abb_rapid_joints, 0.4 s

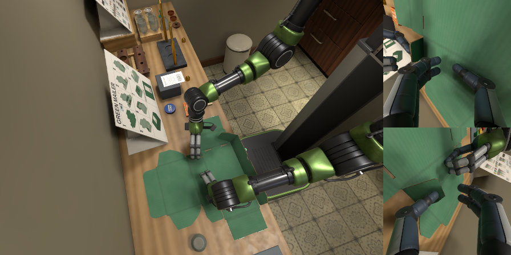R joints -12 13 69 15 -74 -64, 570 18 855, 24 80 -55, 16 53 84, 37, tips 0 -26 145, 12 28 146, -12 28 146. L joints 1 13 66 4 -78 -80, 552 124 809, 14 -68 -72, -14 71 -69, 22, tips 0 19 145, 12 -20 147, -12 -20 147. Torso joints 735. Base. Camera 629 297 1619, -9 -47 -88, -97 25 -4
T_ROB_R: MoveAbsJ [-12.4,13.4,68.8,15.1,-74.4,-64.1], vmax, fine, tool0;
T_ROB_R: g_MoveTo 36.6;
T_ROB_R: Set_thumb [0.0,-25.7,145.4];
T_ROB_R: Set_index [11.5,28.0,146.1];
T_ROB_R: Set_middle [-11.5,28.0,146.1];
T_ROB_L: MoveAbsJ [0.6,13.1,66.0,3.8,-78.1,-80.1], vmax, fine, tool0;
T_ROB_L: g_MoveTo 21.6;
T_ROB_L: Set_thumb [0.0,18.8,144.8];
T_ROB_L: Set_index [11.5,-19.9,146.6];
T_ROB_L: Set_middle [-11.5,-19.9,146.6];
Set_torso [735.3];
Set_base [0.0,0.0,0.0];

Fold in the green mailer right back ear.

T_ROB_R: MoveAbsJ [-15.3,15.4,60.8,15.5,-67.8,-62.9], vmax, fine, tool0;
T_ROB_R: g_MoveTo 41.3;
T_ROB_R: Set_thumb [0.0,-29.7,145.9];
T_ROB_R: Set_index [11.5,28.3,146.2];
T_ROB_R: Set_middle [-11.5,28.3,146.2];
T_ROB_L: MoveAbsJ [0.5,13.2,64.8,4.2,-77.3,-80.2], vmax, fine, tool0;
T_ROB_L: g_MoveTo 39.6;
T_ROB_L: Set_thumb [0.0,36.8,148.9];
T_ROB_L: Set_index [11.5,-19.7,146.8];
T_ROB_L: Set_middle [-11.5,-19.7,146.8];
Set_base [-0.1,-0.1,0.0];
